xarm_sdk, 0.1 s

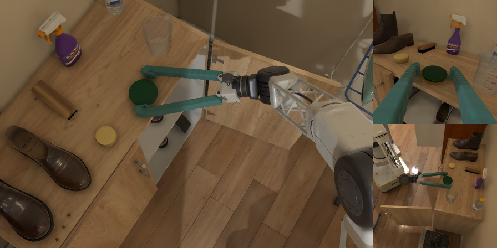R 981 378 850, 32 88 -36, 94 -34 0, 110. Camera 419 358 2045, 33 -7 -94, -22 -98 -1
arm.set_servo_cartesian([981.1, 377.6, 850.4, -179.6, -69.0, 69.7])
arm.set_gripper_position(493)

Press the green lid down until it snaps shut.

arm.set_servo_cartesian([980.5, 376.9, 850.8, -179.7, -68.9, 69.9])
